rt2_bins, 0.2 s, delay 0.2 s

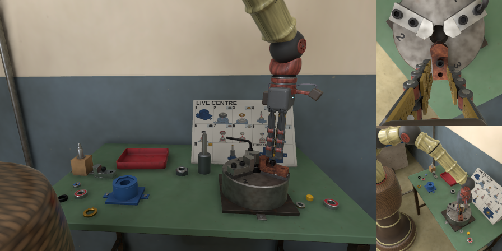R 560 -480 921, 1 0 -100, 93 -37 0, 26. Base. Camera -81 -373 1168, 93 22 -28, 23 -97 -1

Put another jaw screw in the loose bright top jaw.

0 128 128 118 128 128 128 205 128 128 128
